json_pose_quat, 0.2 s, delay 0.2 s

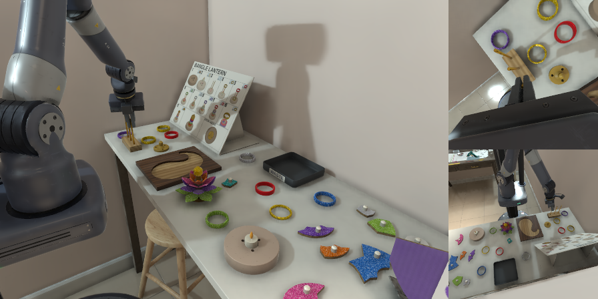R 340 357 903, 10 32 -94, 95 -31 0, 5. Base. Camera 127 -690 1286, 45 78 -44, 86 -50 0
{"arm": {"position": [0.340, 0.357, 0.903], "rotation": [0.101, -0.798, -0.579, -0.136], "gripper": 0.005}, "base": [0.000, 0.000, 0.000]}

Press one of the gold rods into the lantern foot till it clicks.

{"arm": {"position": [0.340, 0.356, 0.927], "rotation": [0.102, -0.797, -0.579, -0.137], "gripper": 0.000}}
